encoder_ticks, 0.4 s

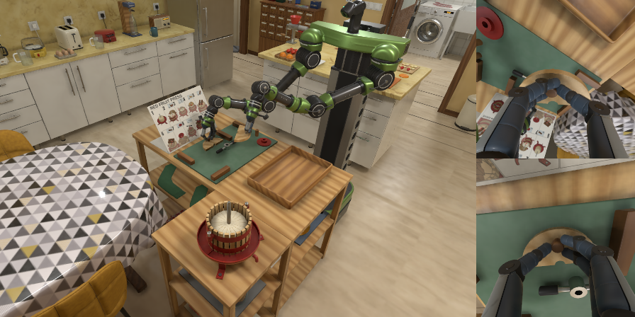R joints 25 40 68 16 -71 155, 705 -479 812, 0 -1 -100, -100 0 0, 13, tips 0 -14 145, 12 16 147, -12 16 147. L joints -35 62 57 -27 -91 -121, 703 -174 997, 4 -20 -98, 89 45 -6, 2, tips 0 9 144, 12 -2 144, -12 -18 146. Torso joints 490. Base. Camera 1771 691 1844, -60 -52 -60, -67 74 2
2330,2502,2823,2229,1238,3813,13,0,-14,145,12,16,147,-12,16,147,1653,2752,2699,1743,1015,667,2,0,9,144,12,-2,144,-12,-18,146,490,0,0,2048

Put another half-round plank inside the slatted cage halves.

2330,2507,2846,2227,1212,3820,0,0,-1,139,12,2,142,-12,3,142,1653,2708,2790,1743,988,655,0,0,-9,134,12,-5,146,-12,13,129,490,0,0,2048
